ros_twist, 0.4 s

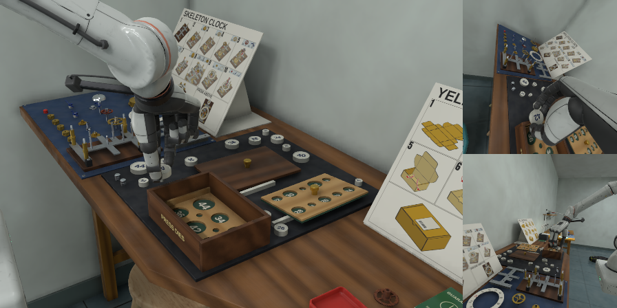R 464 27 116, 2 1 -100, 55 83 2, 35, tips 21 38 176, 34 95 178, 9 96 178, -14 59 84, -31 58 76. Base. Camera 178 -754 555, 44 78 -45, 87 -49 1

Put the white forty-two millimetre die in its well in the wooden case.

twist: {linear: {x: 0.046, y: -0.202, z: -0.073}, angular: {x: 0.00, y: 0.02, z: 0.49}}
gripper: {position: 0.021}
thumb: {thumb_x: 0.000, thumb_y: 0.000, thumb_z: 0.000}
index: {index_x: 0.000, index_y: 0.000, index_z: 0.000}
middle: {middle_x: 0.000, middle_y: 0.000, middle_z: 0.000}
ring: {ring_x: 0.000, ring_y: 0.000, ring_z: 0.000}
little: {little_x: 0.000, little_y: 0.000, little_z: 0.000}
cmd_vel: {linear: {x: 0.000, y: 0.000}, angular: {z: 0.000}}
